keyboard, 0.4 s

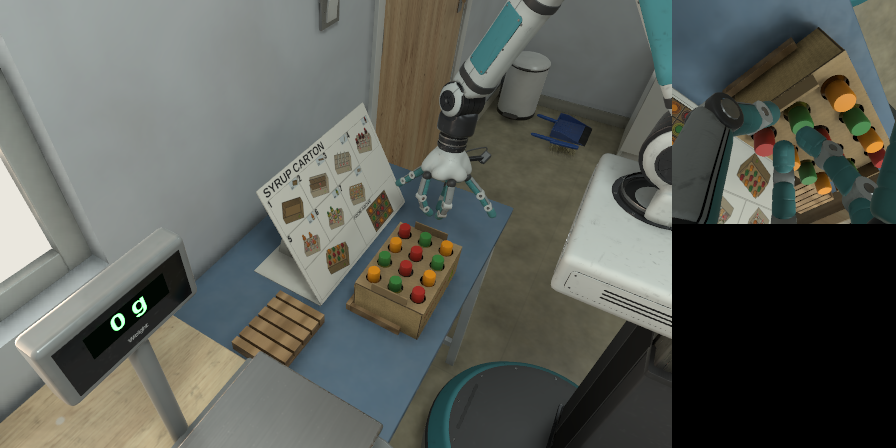R 235 713 804, -7 98 -20, -52 -21 -83, 21, tips 0 -19 147, 112 -36 129, 10 15 147, -11 15 146, -113 -37 129. Base. Camera 870, 1 69 73, 100 -1 0

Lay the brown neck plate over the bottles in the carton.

> d22 r30 w34 z19 thumb 0 -5 0 middle 3 3 0 ring -2 4 0
